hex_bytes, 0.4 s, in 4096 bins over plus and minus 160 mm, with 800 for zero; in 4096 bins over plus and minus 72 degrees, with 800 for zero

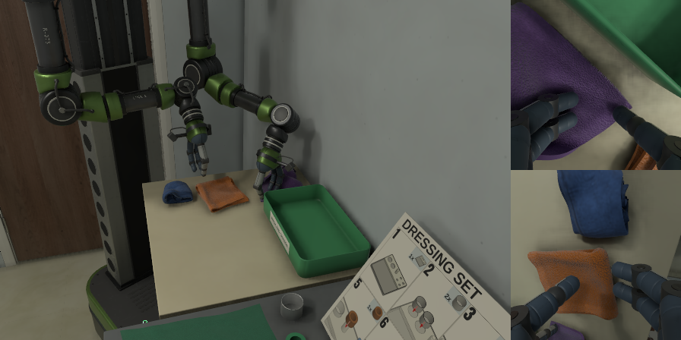R -153 658 1128, 8 98 -16, -45 17 88, 33, tips 0 -25 146, 12 24 147, -12 24 147. L 56 726 1112, 0 100 0, -64 0 -77, 35, tips 0 26 146, 12 -26 147, -12 -26 147. Base. Camera 1564, 1 50 86, 100 -2 0

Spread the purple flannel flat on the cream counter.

800800800800800800BE98008008008008008008008008007FC7CD7FC800800800D488007C780180083A7FA8008387FA800800800
